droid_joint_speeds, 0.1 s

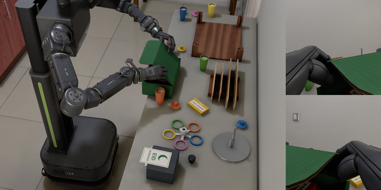R joints 55 61 -77 122 -13 -28 123, 528 -98 141, 38 70 -60, 87 -5 50, 2, tips 10 32 103, 18 46 104, 4 48 104, -10 50 102, -23 47 92. L joints 43 51 -58 115 23 -20 79, 540 59 145, 26 -75 -60, -86 10 -50, 2, tips 9 -31 104, 17 -44 104, 4 -47 104, -10 -48 103, -23 -46 92. Torso joints 710. Base. Camera 664 -1465 1257, -12 72 -68, 99 16 0

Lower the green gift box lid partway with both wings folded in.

[-0.10, -0.12, 0.06, -0.27, -0.41, 0.20, 0.27, 1.00, 0.000, 0.000, 0.000, 0.000, 0.000, 0.000, 0.000, 0.000, 0.000, 0.000, 0.000, 0.000, 0.000, 0.000, 0.000, -0.09, -0.14, 0.07, -0.24, -0.14, 0.19, -0.03, 1.00, 0.000, 0.000, 0.000, 0.000, 0.000, 0.000, 0.000, 0.000, 0.000, 0.000, 0.000, 0.000, 0.000, 0.000, 0.000, 0.003, 0.000, 0.000, 0.00]
